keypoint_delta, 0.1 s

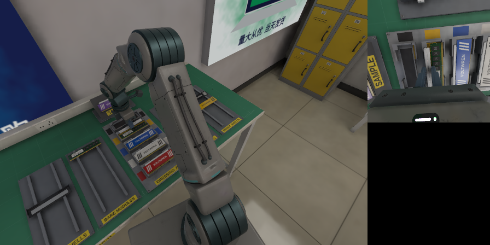R -248 638 541, 5 100 4, 64 0 -77, 13. Base. Camera 674, 0 76 65, 100 0 0

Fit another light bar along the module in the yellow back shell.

R503504502498500492491500501 B500500500
